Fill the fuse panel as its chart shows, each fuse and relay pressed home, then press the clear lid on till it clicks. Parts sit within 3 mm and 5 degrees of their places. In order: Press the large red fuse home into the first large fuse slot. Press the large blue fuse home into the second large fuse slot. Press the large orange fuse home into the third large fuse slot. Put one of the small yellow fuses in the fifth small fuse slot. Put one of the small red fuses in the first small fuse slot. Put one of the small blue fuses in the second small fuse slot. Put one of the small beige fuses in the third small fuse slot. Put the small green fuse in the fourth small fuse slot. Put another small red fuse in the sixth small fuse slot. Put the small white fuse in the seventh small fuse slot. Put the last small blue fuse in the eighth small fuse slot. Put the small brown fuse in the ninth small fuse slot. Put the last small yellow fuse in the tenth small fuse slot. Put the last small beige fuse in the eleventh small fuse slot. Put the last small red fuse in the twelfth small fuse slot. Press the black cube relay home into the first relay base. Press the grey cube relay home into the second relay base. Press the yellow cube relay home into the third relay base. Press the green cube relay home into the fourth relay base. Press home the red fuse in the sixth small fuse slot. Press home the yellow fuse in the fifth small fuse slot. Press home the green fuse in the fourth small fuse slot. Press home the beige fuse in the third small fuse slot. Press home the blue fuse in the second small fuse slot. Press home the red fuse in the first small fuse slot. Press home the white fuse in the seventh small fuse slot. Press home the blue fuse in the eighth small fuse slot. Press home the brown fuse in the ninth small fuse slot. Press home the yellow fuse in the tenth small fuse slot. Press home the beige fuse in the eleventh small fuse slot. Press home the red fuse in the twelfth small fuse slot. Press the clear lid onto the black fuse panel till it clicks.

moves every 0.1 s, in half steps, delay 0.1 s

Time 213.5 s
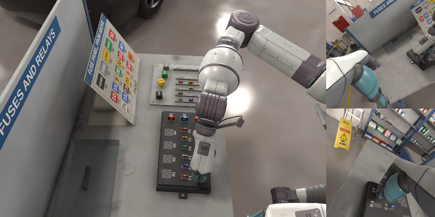C552 R530713347498600497470496405000t520546653i525569656m509555578e576661480 L556658286500600500600500496119t522514652i530370654m506370654e609651183

Rt500497499i499503499
Rt501493500i499508499m500499505
Rt501493500i499508498m500498508
Rt501497501i499505500m500499506
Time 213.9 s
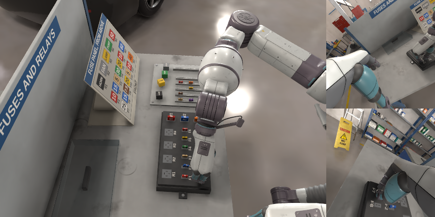C552 R530713347498600497470496405000t520544652i524571655m509555579e576661480 L556658286500600500600500496119t522514652i530370654m506370654e609651183

R500498500i500501500
R500488500i500499501m500499505
R499474504t501500500i500498500
R501460514t500501500
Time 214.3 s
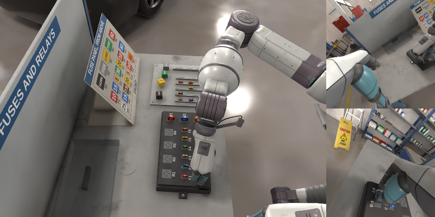C552 R530712347498600497470496405004t521540653i524576655m509553588e576660480 L556658286500600500600500496119t522514652i530370654m506370654e609651183

R502454528500502500500t500501500m500501503
R503462546500506498500e535490534
R505478566500508498500e550494547
R508494590498510500500m499501501e571508561
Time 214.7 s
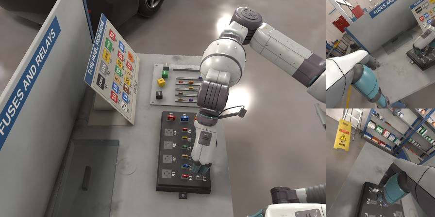C552 R530704352498600497468496405003t521541653i524575655m509553592e580658483 L556658286500600500600500496119t522514652i530370654m506370654e609651183

R507498605498510500500e583514569
R508500613498512500500e593520569
R509498615498512500500e596520564
R509500615500512500500e598520560
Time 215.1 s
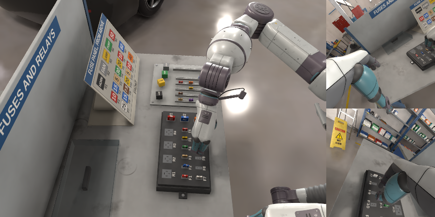C552 R532703374498600495461494408003t521541653i524575655m508554592e602662500 L556658286500600500600500496119t522514652i530370654m506370654e610651183

R509500615500512500500e596518550
R509502615500512498500
R509500617500512500500
R509500617500512500500
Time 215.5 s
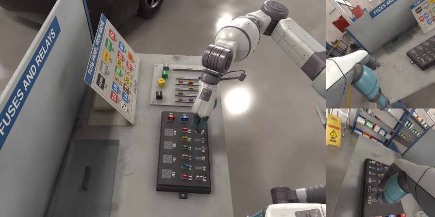C552 R534703398497600494453493412003t521541653i524575655m508554593e622666509 L556658286500600500600500496119t522514652i530370654m506370654e610651183

R509500615500512500500
R509500615500512500500
R509500615500512500500
R509500615500512500500
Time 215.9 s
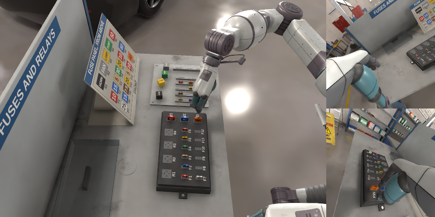C552 R536703418495600494447492416003t521541653i524575655m508554593e636669513 L556658286500600500600500496119t522514652i530370654m506370654e610651183

R509500615500512500500
R509502615500512500500
R509502615500512500500
R509500615500512500500
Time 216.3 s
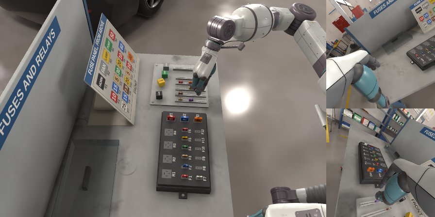C552 R538703441494600493440491420003t521541653i524575655m508554593e652672516 L556658286500600500600500496119t522514652i530370654m506370654e610651183

R509500617500512500500
R509500615500512500500
R509504608500510500500e541512500 Le500500498
R508518592500510500500
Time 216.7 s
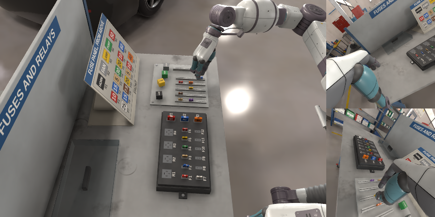C552 R540703464493599493434490426003t521541653i524575655m508554593e664673516 L556658286500600500600500496119t522514652i530370654m506370654e609651183

R505532575500508500500
R503544548
R501538516
R500524502
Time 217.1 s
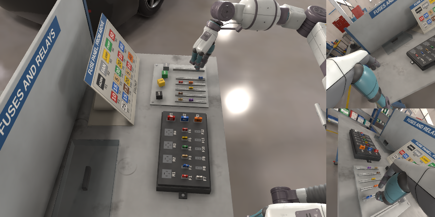C552 R541710479493599492430489429003t521541653i524575655m508554593e670675516 L556658286500600500600500496119t522514652i530370654m506370654e609651183

R500508500
hold
hold
R500502500
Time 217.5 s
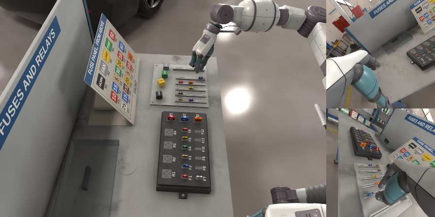C552 R541712479493599492430490429003t521541653i524575655m508554593e670675516 L556658286500600500600500496119t522514652i530370654m506370654e609651183

R502504498500488502500
R505510495500474500500
R509516492500456500500
R510522490500446498500
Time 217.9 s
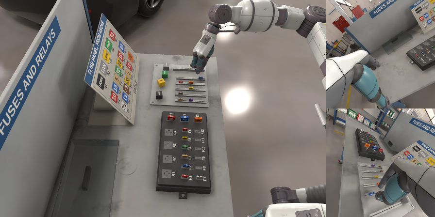C552 R543713479494599492443489419003t521541653i524575655m508554593e667675516 L556658286500600500600500496119t522514652i530370654m506370654e609651183

R511526492500446498500
R509528492500456498500
R505530495500474498500
R504530497
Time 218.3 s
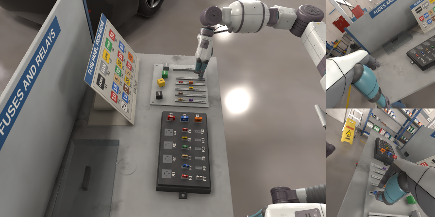C552 R544718477496599490468489406003t521541653i524575655m508554593e661674516 L556658286500600500600500496119t522514652i530370654m506370654e609651183

R502520500
R500508500500500500500
R500500500
hold
hold
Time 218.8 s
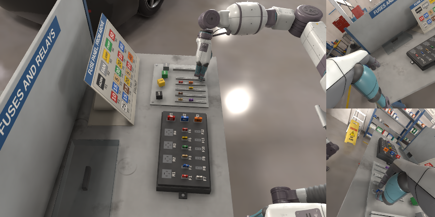C552 R544721477497599490470489405003t521541653i524575655m508554593e660674516 L556658286500600500600500496119t522514652i530370654m506370654e609651183

Rt500504500i500497500
Rt500506500i500495500
Ri501495500
Rt500505500i501495500
Rt500505500i501495500
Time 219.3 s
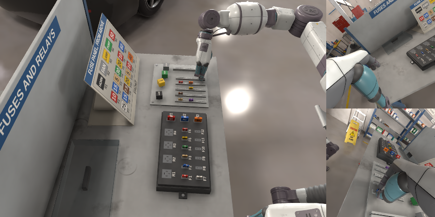C552 R544721477497599490470489405000t521546654i524571655m508554593e660674516 L556658286500600500600500496119t522514652i530370654m506370654e609651183

Rt500503499i500498499
Rt501506498i501495498m500500498
Rt501509496i501492496m501500496
Ri501491497
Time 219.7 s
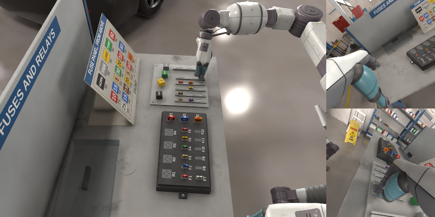C552 R544721477497599490470489405000t521548653i525569655m508554591e660674516 L556658286500600500600500496119t522514652i530370654m506370654e609651183

Rt501510497i501491497m500500496
Rm500500496
Rm500500496
Rm500500496
